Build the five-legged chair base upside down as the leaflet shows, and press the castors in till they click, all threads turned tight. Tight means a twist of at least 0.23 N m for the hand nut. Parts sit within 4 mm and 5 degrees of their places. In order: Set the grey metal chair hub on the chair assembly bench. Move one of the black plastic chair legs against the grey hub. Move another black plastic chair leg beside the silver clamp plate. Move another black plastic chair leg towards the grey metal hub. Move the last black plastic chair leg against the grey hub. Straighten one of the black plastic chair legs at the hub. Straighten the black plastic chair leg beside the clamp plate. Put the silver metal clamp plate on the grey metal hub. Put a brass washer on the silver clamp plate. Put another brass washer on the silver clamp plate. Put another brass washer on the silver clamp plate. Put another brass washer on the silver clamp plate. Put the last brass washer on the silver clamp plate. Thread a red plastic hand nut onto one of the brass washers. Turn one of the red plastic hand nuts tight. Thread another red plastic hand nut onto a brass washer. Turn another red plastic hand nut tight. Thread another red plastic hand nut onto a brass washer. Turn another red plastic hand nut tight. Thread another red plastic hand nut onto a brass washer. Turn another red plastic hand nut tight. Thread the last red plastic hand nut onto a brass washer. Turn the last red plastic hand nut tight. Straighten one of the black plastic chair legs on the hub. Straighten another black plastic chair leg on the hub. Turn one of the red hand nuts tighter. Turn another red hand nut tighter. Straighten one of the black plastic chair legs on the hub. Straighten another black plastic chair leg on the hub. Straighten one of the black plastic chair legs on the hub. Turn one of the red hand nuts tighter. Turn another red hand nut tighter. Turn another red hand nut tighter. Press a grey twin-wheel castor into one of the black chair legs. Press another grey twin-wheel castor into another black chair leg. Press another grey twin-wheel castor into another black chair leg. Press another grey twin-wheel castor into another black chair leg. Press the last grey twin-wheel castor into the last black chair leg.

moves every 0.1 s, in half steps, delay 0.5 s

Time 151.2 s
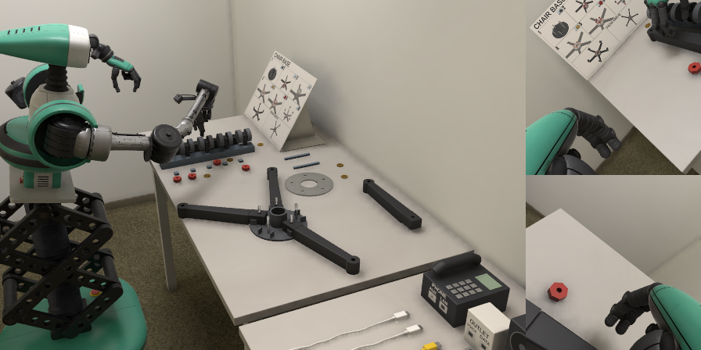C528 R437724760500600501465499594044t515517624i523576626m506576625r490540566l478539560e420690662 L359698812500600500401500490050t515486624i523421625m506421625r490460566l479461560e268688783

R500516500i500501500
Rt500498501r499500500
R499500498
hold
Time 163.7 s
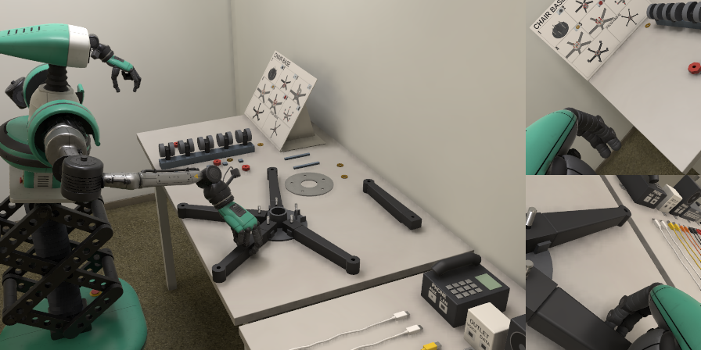C528 R482736585498600497585501447028t516525625i524567626m506567625r489543556l478541551e388667563 L359698812500600500401500490050t515486624i523421625m506421625r490460566l479461560e268688783

Rr500498506l500499503
Rr500499504l501499506
Rt500499500m500502500r501497504
Rr501498503l501499504
Rr500499503
hold
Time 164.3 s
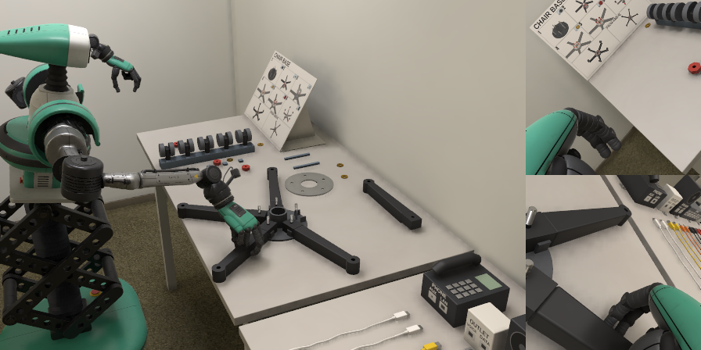C528 R482737585497600497584501447041t516518625i524574626m506574625r490542557l478541553e388667563 L360698812500600500401500490050t515486624i523421625m506421625r490460566l479461560e268688783

hold
Rr500501501
Rr500501501
Rr500501501
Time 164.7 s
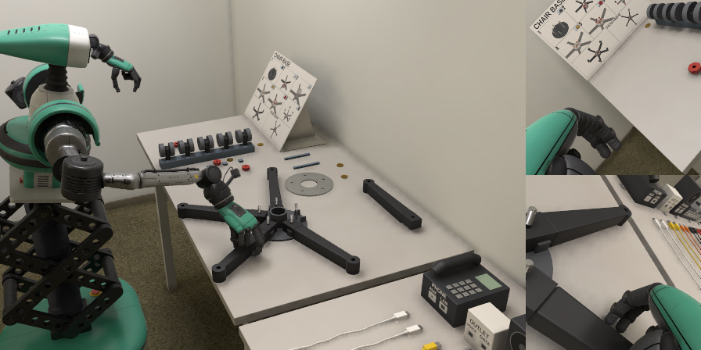C528 R482737585497600497584501447051t515514625i524579626m507579625r490539564l479539559e388667563 L359698812500600500401500490050t515486624i523421625m506421625r490460566l479461560e268688783

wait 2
R500496500
R500480500
R500462500
R499444498
R499434498
R499424498501500497500e485492493
R499422498503500497500e485492495
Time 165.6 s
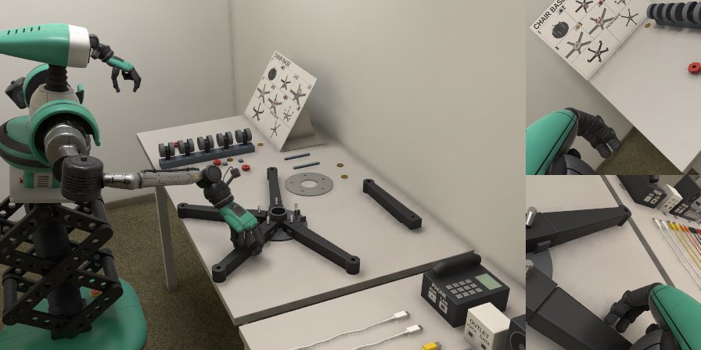C528 R482736585497600497584501447051t515514625i524579626m507579625r490540566l479539559e388667563 L360698812500600500401500490050t515486624i523421625m506421625r490460566l479461560e268688783

R499434498503500497500
R498456501502500499500
R500476500502500499500
hold
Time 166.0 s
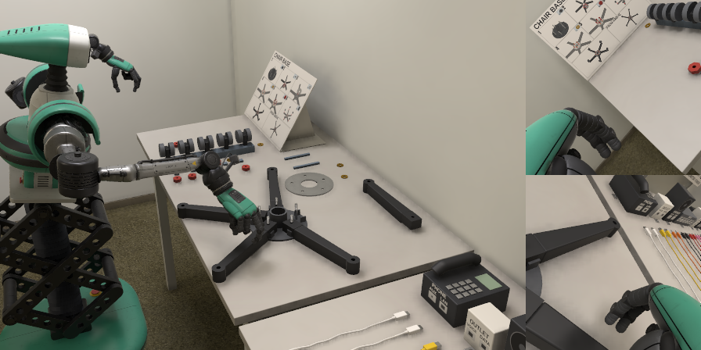C528 R482724585498600497584501446051t515514625i524579626m507579625r490540566l479539559e386664562 L359698812500600500401500490050t515486624i523421625m506421625r490460566l479461560e268688783

hold
R500500500
R496498501500498500500
R483492506500484500500
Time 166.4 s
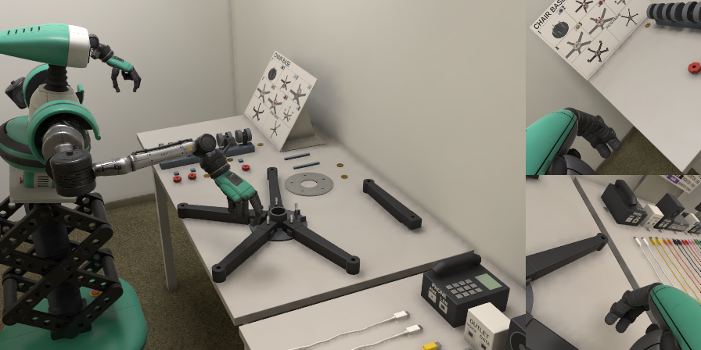C528 R482712585500600500585500447051t515514625i524579626m507579625r490540566l479539559e384662561 L359698812500600500401500490050t515486624i523421625m506421625r490460566l479461560e268688783

R464486513500468500500
R444480521498452501500
R430476524498440501500
R424474526500434500500
R422472526501434502500
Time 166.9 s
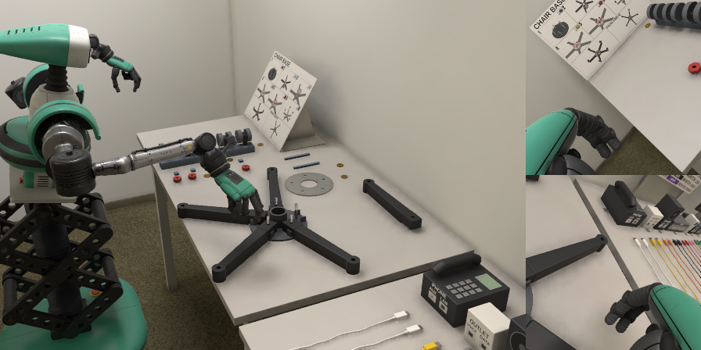C528 R482712585500600500585500447051t515514625i524579626m507579625r490540566l479539559e384662561 L360698812500600500401500490050t515486624i523421625m506421625r490460566l479461560e268688783

R422472526501432502500
R424472526501432502500e429508498
R426474525501434502500e439524497
R432476523501438502500e452528496
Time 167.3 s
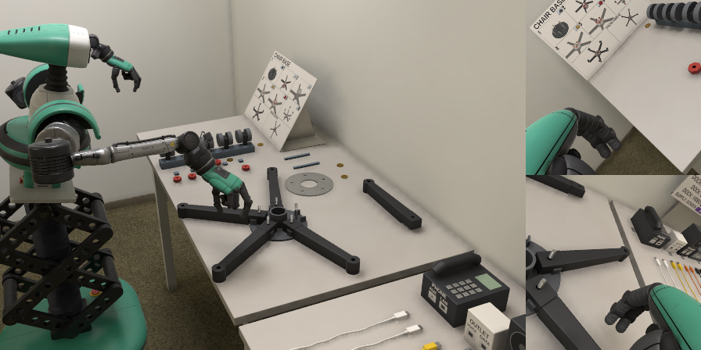C528 R472708589500600499597500476051t515514625i524579626m507579625r490540566l479539559e371652559 L359697812500600500401500490050t515486624i523421625m506421625r490460566l479461560e268688783

R447480517501452502500e469524497
R462486512501466502500
R479494508501480502500
hold
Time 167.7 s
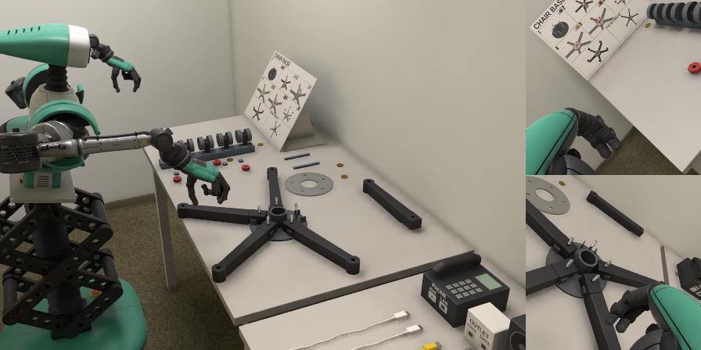C528 R458703594500600499598500518051t515514625i524580626m506579625r490540566l479539559e354647559 L359698812500600500401500490050t515486624i523421625m506421625r490460566l479461560e268688783

R500498500
R500498500
hold
B503496497
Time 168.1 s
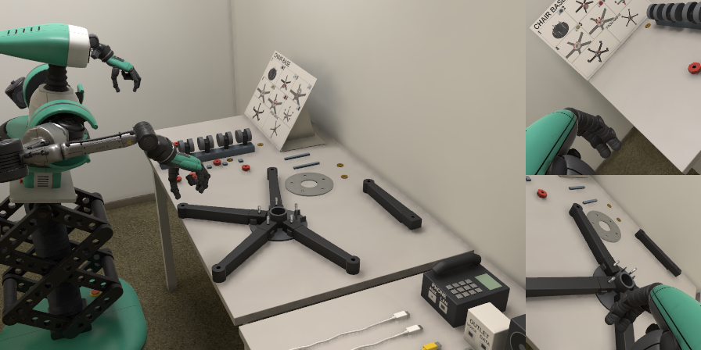C528 R445698598501600500584499555051t515514625i524580626m507579625r490540566l479539559e346652559 L359697812500600500401500490050t515486624i523421625m506421625r490460566l479461560e268688783

B508489490
B513481483
B518473477
B524466471
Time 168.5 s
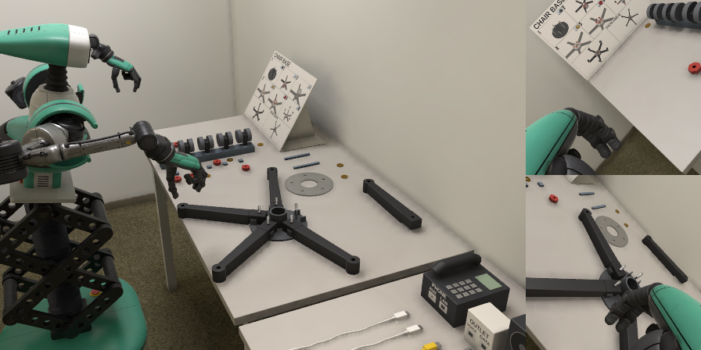C528 R444698599500600500580500559051t515514625i524580626m507579625r490540566l479539559e346653559 L360698812500600500401500490050t515486624i523421625m506421625r490460566l479461560e268688783

B528459465
B531454460
B534449456
B537445453
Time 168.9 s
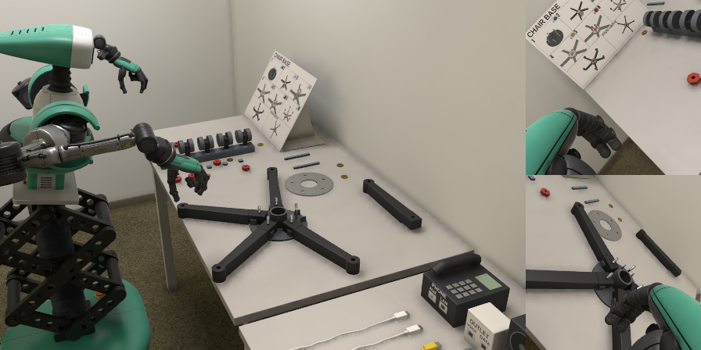C528 R446697591501600500582500557051t515514625i524580626m507579625r490540566l479539559e347653555 L370698808500600500400500493050t515486624i523421625m506421625r490460566l479461560e275688782

B538442451
B539440449
B539440449
B539441450
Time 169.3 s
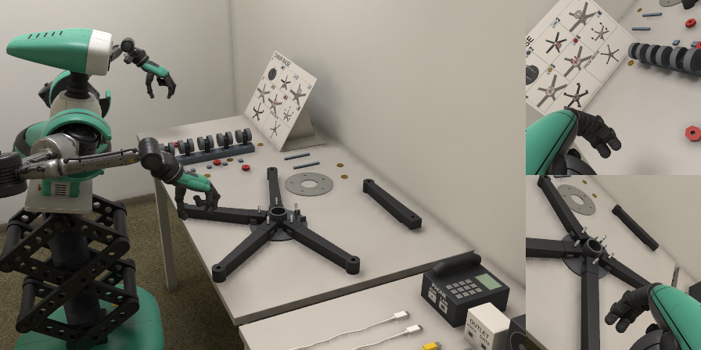C528 R454697566500600500588500547051t515514625i524580626m507579625r490540566l479539559e351653541 L401698789500600500400500504050t515486624i523421625m506421625r490460566l479461560e302688774

B537444452
B535447455
B532452459
B529457463
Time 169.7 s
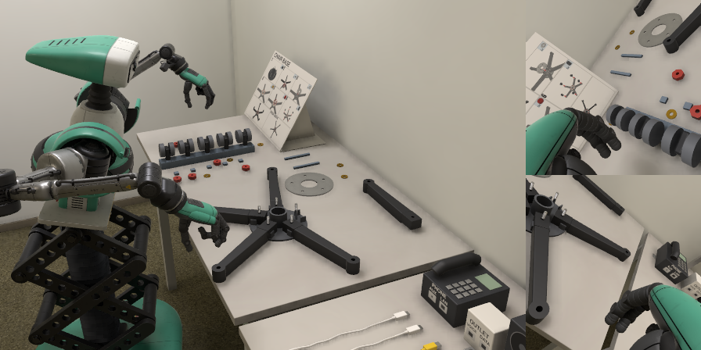C528 R461697529500600500594500534051t515514625i524580626m506579625r490540566l479539559e355653521 L441698758500600500402500518050t515486624i523421625m506421625r490460566l479461560e340688758

B525464468
B520471474
B515478481
B510486488
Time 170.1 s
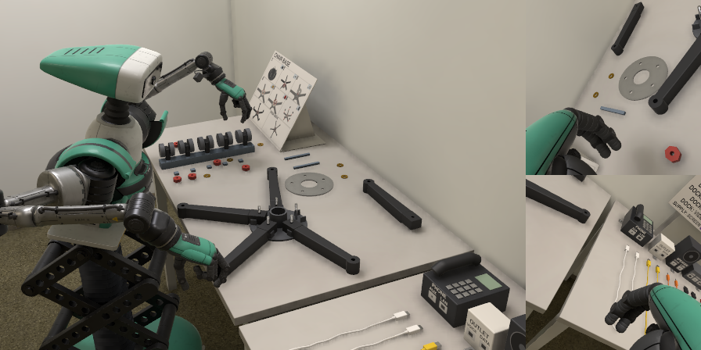C528 R462698498500600500597500522051t515514625i524580626m507579625r490540566l479539559e356653500 L470698727499600500405499530050t515486624i523421625m506421625r490460566l479461560e374688737

hold
hold
hold
hold
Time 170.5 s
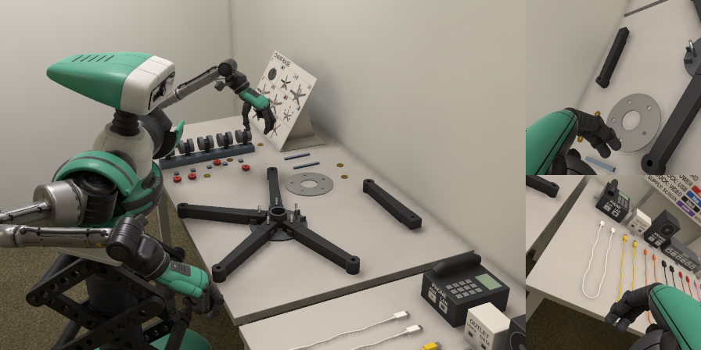C528 R460698473500600500599500512051t515514625i524580626m506579625r490540566l479539559e355653487 L492697700499600501408499540050t515486624i523421625m506421625r490460566l479461560e396688721

hold
hold
hold
hold
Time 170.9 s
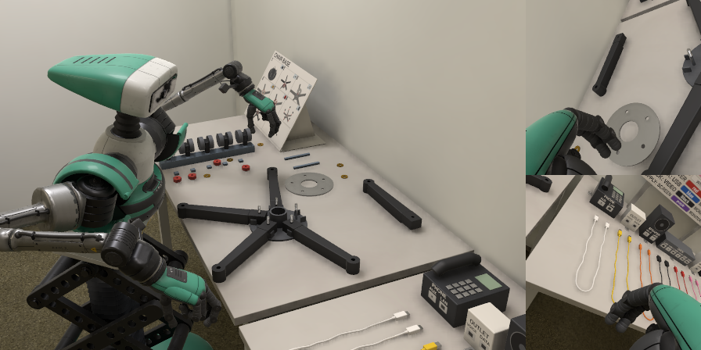C528 R460698469500600500599500511051t515514625i524580626m506579625r490540566l479539559e355653484 L494697696500600501409499541050t515486624i523421625m506421625r490460566l479461560e401688717

hold
hold
hold
L523504487500494500500
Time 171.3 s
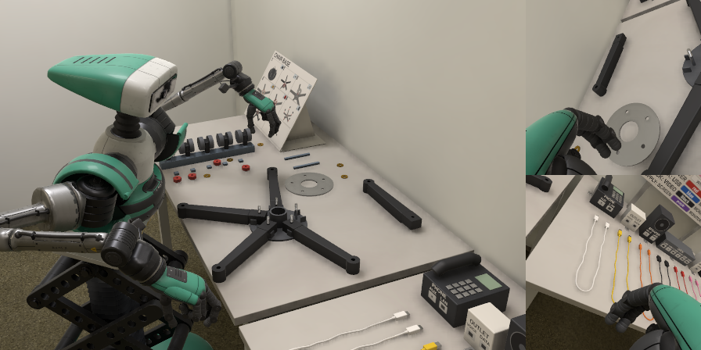C528 R460698469500600500599500511051t515514625i524580626m506579625r490540566l479539559e355653484 L494697696500600500409500541050t515486624i523421625m506421625r490460566l479461560e400688717

L549510471500490500500
L573516456500484500500
L588518449500480500500e568462518
L596518443499478498500
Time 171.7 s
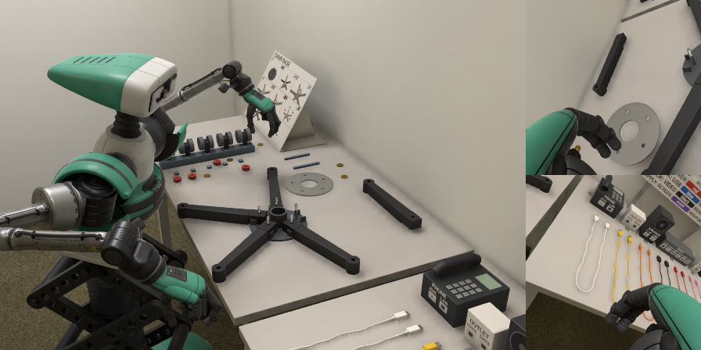C528 R460698470500600500599500511051t515514625i524580626m506579625r490540566l479539559e355653484 L494698696500600500409500541050t515486624i523421625m506421625r490460566l479461560e400688717

L598518441501478497500
L596520441501478497500
L596518441499480498500
L598518441499480498500
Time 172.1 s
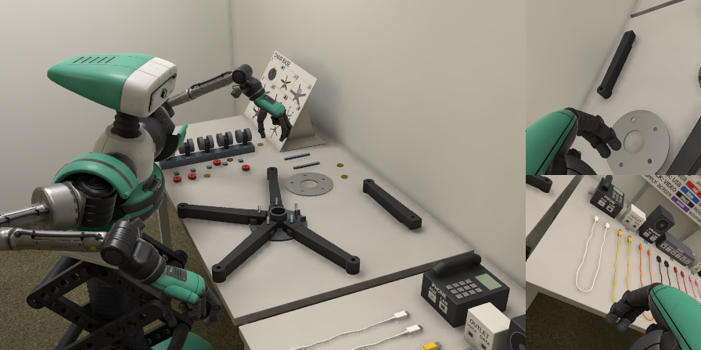C528 R459697470500600500599500511051t515514625i524580626m507579625r490540566l479539559e355653484 L505700690499600500406499533050t515486624i523421625m506421625r490460566l479461560e407683719

L598518441501478497500
L598518441500478496500e604456459
L598518441499478496500e600458448
L598518441499478498500e602464435
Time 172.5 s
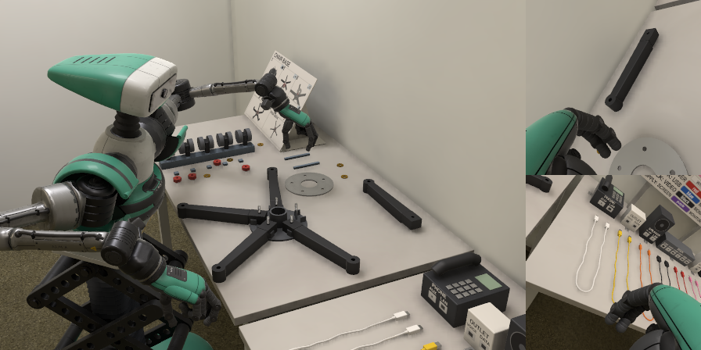C528 R460697470500600500599500511051t515514625i524580626m507579625r490540566l479539559e355653484 L525704678499600500402499518050t515486624i523421625m506421625r490460566l479461560e426673721

L596520441501478497500e598472425
L596518441501478497500
L596518441501478497500
L596518441499478496500
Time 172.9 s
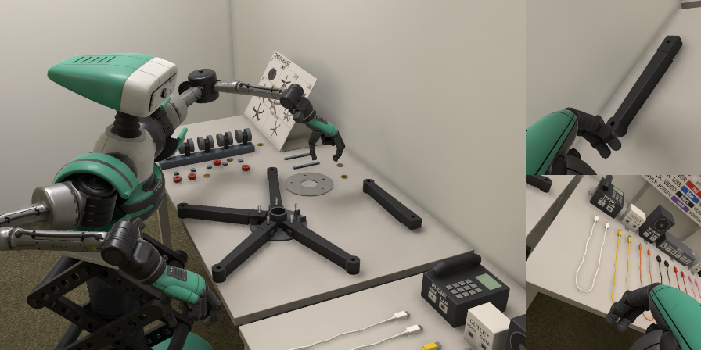C528 R460697470500600500599500511051t515514625i524580626m506579625r490540566l479539559e355653484 L546708665499600500400499503050t515486624i523421625m506421625r490460566l479461560e448663715

L596518443499478496500
L594518444501478497500
L589516446501478497500
L571514455501482497500
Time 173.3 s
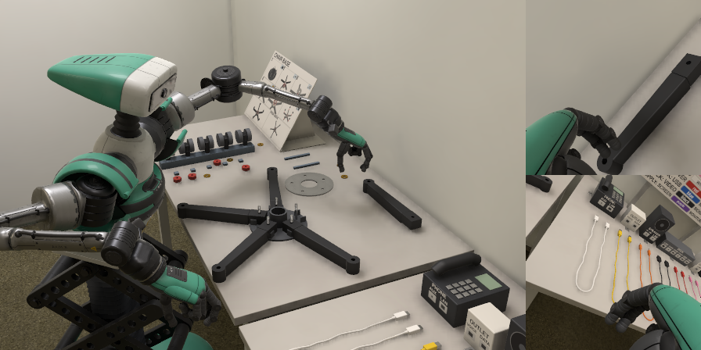C528 R460698470500600500599500511051t515514625i524580626m507579625r490540566l479539559e355653484 L566713653498600500401498487050t515486624i523421625m506421625r490460566l479461560e468657699

L548510469501488497500
L524504485
hold
L501498504499498498500
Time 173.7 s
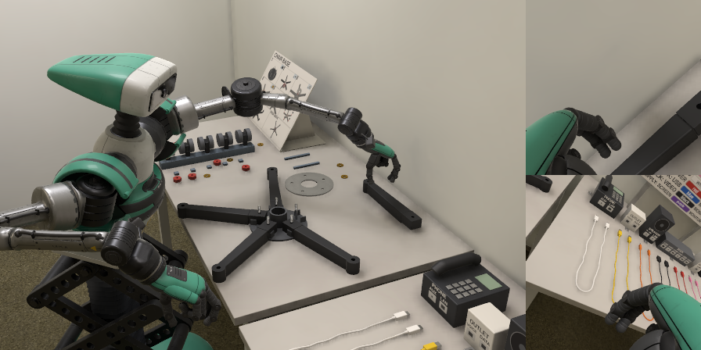C528 R460697470500600500599500511051t515514625i524580626m507579625r490540566l479539559e354653484 L584716643499600500404499474050t515486624i523421625m506421625r490460566l479461560e485659676

hold
L501502502
L495518510
L489536523500496500500
